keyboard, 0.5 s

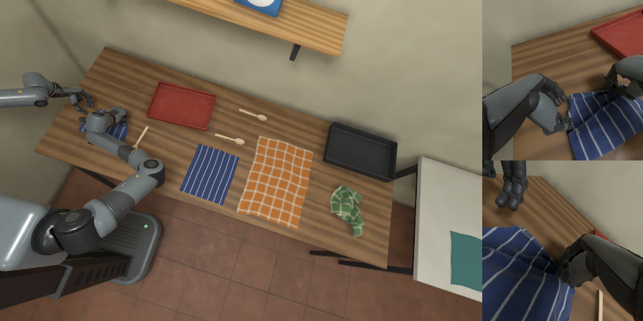R -476 1130 585, 0 100 1, 27 -1 96, 0, tips 18 44 121, 24 57 124, 6 54 123, -14 43 56. L -625 1080 623, 28 88 -38, -27 -31 -91, 36, tips 17 -21 123, 26 -73 124, 6 -73 125, -13 -40 67. Base. Camera 1146, 11 94 33, 99 -11 0

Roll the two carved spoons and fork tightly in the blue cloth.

R> r11 thumb 0 1 -1 index 0 -1 -1 middle 0 -1 0 L> x1
